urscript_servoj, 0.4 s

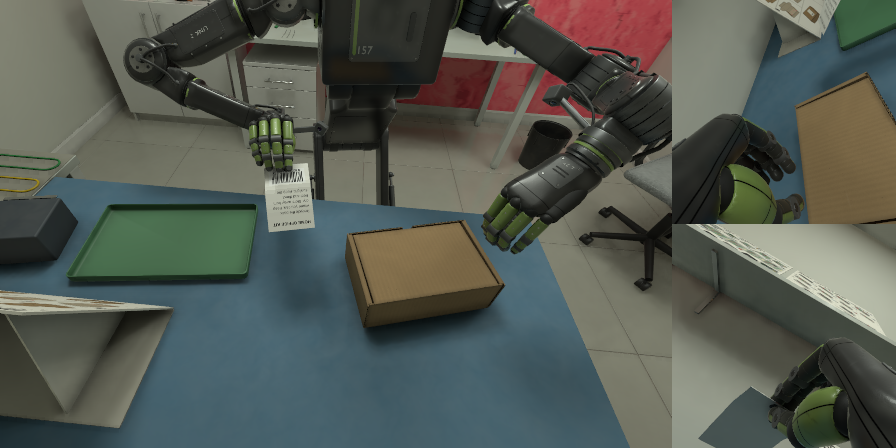R joints 21 70 -71 136 -80 -76 114, 414 -229 1016, 97 5 -24, 24 1 97, 0, tips 15 41 123, 20 51 126, 4 52 125, -12 50 121, -27 49 110. L joints 74 34 -61 78 95 -72 -32, 560 104 991, -1 -8 -100, -34 94 -7, 20, tips 15 -29 124, 21 -64 125, 4 -65 125, -12 -65 122, -27 -67 109. Torso joints 414. Base. Camera 879 -205 1367, -68 10 -73, 10 99 4
servoj([0.3581, 1.2195, -1.2431, 2.3769, -1.3938, -1.3183, 1.9934]) # right
rq_move(255) # right
set_thumb([0.015, 0.041, 0.123]) # right
set_index([0.020, 0.051, 0.126]) # right
set_middle([0.004, 0.052, 0.125]) # right
set_ring([-0.012, 0.050, 0.121]) # right
set_little([-0.027, 0.049, 0.110]) # right
servoj([1.2841, 0.5948, -1.0618, 1.3640, 1.6584, -1.2516, -0.5585]) # left
rq_move(201) # left
set_thumb([0.015, -0.029, 0.124]) # left
set_index([0.021, -0.064, 0.125]) # left
set_middle([0.004, -0.065, 0.125]) # left
set_ring([-0.012, -0.065, 0.122]) # left
set_little([-0.027, -0.067, 0.109]) # left
set_torso([0.414])
set_base([0.000, 0.000, 0.0000])

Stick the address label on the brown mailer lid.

servoj([0.4599, 0.7986, -1.3012, 2.2151, -1.3671, -1.2857, 1.7298]) # right
set_thumb([0.016, 0.052, 0.119]) # right
set_index([0.020, 0.042, 0.122]) # right
set_middle([0.005, 0.048, 0.124]) # right
servoj([1.2804, 0.5961, -1.0623, 1.3659, 1.6574, -1.2483, -0.5597]) # left
set_index([0.021, -0.064, 0.126]) # left
set_torso([0.416])
